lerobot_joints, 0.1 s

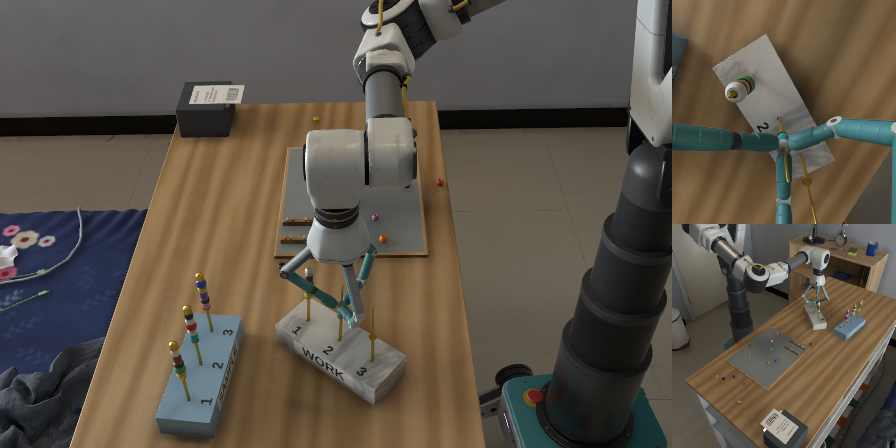R joints 64 10 -85 96 65 -93 -82, 504 103 893, -1 0 -100, -97 26 1, 10, tips 0 -12 167, 10 6 167, -9 5 167. Torso joints 459. Base. Camera 552 836 1729, -4 -75 -66, -100 9 -4
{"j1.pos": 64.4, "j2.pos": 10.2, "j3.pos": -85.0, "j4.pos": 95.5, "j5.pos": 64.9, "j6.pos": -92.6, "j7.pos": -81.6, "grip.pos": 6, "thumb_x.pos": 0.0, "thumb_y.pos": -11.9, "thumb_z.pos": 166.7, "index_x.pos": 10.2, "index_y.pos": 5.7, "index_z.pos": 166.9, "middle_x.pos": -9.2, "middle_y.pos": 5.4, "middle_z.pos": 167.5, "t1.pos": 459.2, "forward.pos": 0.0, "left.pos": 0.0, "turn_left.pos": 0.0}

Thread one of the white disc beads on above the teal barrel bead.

{"j1.pos": 64.4, "j2.pos": 10.2, "j3.pos": -85.0, "j4.pos": 95.6, "j5.pos": 64.9, "j6.pos": -92.5, "j7.pos": -81.5, "grip.pos": 0, "thumb_x.pos": 0.0, "thumb_y.pos": -10.8, "thumb_z.pos": 166.4, "index_x.pos": 8.2, "index_y.pos": 4.7, "index_z.pos": 165.9, "middle_x.pos": -6.6, "middle_y.pos": 4.5, "middle_z.pos": 166.4, "t1.pos": 459.2, "forward.pos": 0.0, "left.pos": 0.0, "turn_left.pos": 0.0}
